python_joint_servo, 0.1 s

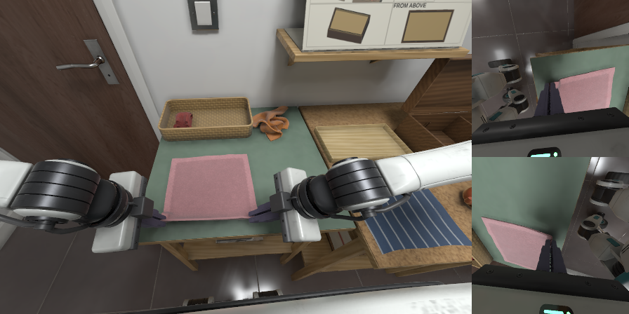R joints 90 53 -109 143 -122 54 9, 313 -70 836, 21 44 -88, -98 5 -21, 3. L joints 112 50 -125 143 -110 64 6, 323 167 836, 21 -9 -97, 98 1 21, 3. Torso joints 310. Base. Head -5 50. Camera 147 -7 1275, 64 -6 -77, -9 -100 0
right.servo_j([1.565, 0.917, -1.907, 2.503, -2.133, 0.939, 0.164])
right.gripper.move(0.003)
left.servo_j([1.949, 0.866, -2.185, 2.503, -1.918, 1.114, 0.112])
left.gripper.move(0.003)
torso.move(0.310)
base.move(0.000, 0.000, 0.000)
head.move(-0.088, 0.874)

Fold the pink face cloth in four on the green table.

right.servo_j([1.567, 0.914, -1.906, 2.501, -2.126, 0.942, 0.162])
right.gripper.move(0.006)
left.servo_j([1.952, 0.866, -2.184, 2.499, -1.908, 1.112, 0.104])
left.gripper.move(0.002)
